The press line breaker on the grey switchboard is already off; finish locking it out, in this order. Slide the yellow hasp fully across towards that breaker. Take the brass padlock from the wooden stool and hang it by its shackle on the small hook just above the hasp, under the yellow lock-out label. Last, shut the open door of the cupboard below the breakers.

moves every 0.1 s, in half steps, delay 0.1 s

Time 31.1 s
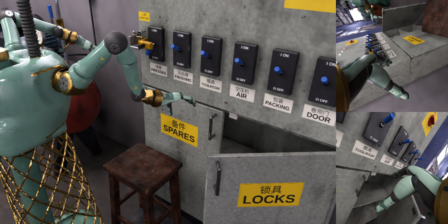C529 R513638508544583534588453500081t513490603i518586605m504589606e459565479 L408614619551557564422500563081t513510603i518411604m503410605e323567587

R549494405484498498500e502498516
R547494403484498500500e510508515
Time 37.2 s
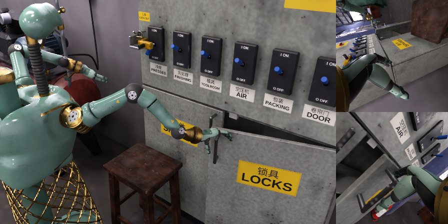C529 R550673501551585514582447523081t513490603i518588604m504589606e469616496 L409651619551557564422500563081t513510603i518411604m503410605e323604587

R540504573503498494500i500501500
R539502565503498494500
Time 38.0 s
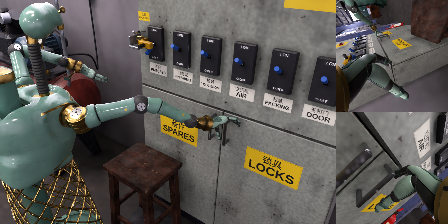C529 R563674524555582517578443524081t513490603i518589604m504589606e472632502 L409651619551557564422500563081t513510603i518411604m503410605e323604587

hold
R493498491
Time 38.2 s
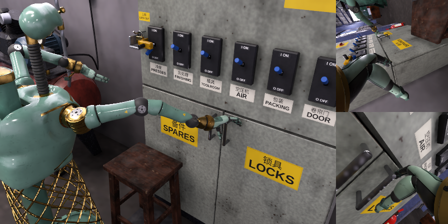C529 R564674524555582517578442524081t513490603i517587605m504589606e472633502 L409651619551557564422500563081t513510603i518411604m503410605e323604587

R484494480i501503499
R472488463
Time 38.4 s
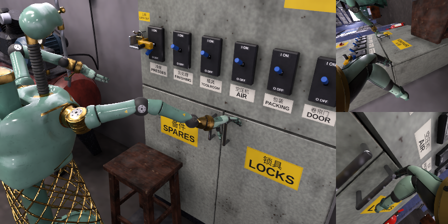C529 R563673524555582517578442524081t513490603i518589604m504589606e472631502 L409651619551557564422500563081t513510603i518411604m503410605e323604587

R462482447i500501500
R457480441i500499500
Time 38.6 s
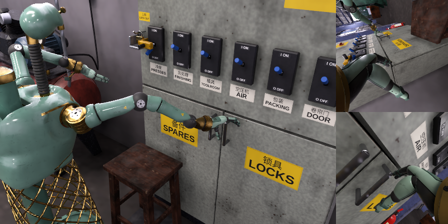C529 R559672519555581517578442524081t513490603i518590604m504589606e470622501 L409651620551557564422500563081t513510603i518411604m503410605e323604587

R458482443e483450488
R469488456
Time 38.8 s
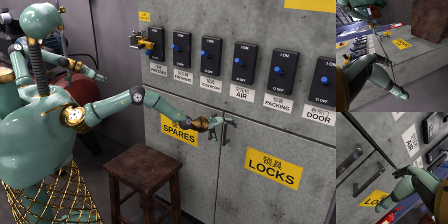C529 R556670514556581517578442524081t513490603i518590604m504589606e469619500 L408651619551557564422500563081t513510603i518411604m503410605e323604587

R481492472
R489498487
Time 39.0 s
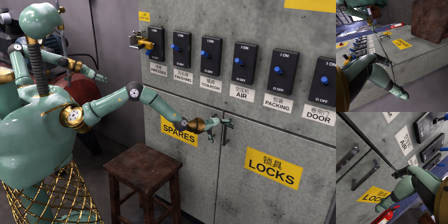C529 R552668509556581517578442524081t513490603i518586605m504589606e468615499 L408651619551557564422500563081t513510603i518411604m503410605e323604587

R497500494
hold
